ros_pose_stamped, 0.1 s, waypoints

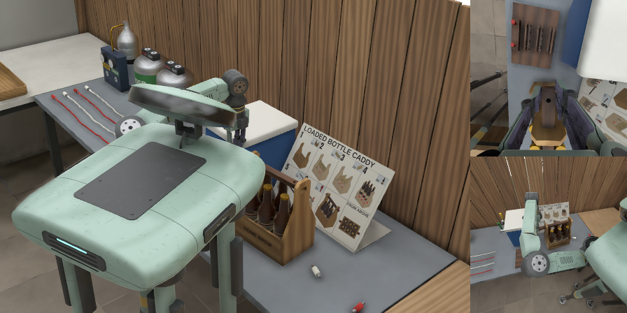R 613 152 275, 0 0 -100, 97 -25 0, 23. Base. Camera -787 -700 1261, 73 44 -53, 52 -85 0
pose: {position: {x: 0.6131, y: 0.1518, z: 0.2749}, orientation: {x: -0.789, y: -0.614, z: -0.003, w: 0.000}}
gripper: {position: 0.0233}
base: {forward: 0.0000, left: 0.0000, turn_left: 0.000}

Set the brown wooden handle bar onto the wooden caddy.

pose: {position: {x: 0.6116, y: 0.1414, z: 0.2757}, orientation: {x: -0.793, y: -0.609, z: -0.006, w: 0.001}}
gripper: {position: 0.0010}
base: {forward: 0.0005, left: -0.0001, turn_left: 0.001}
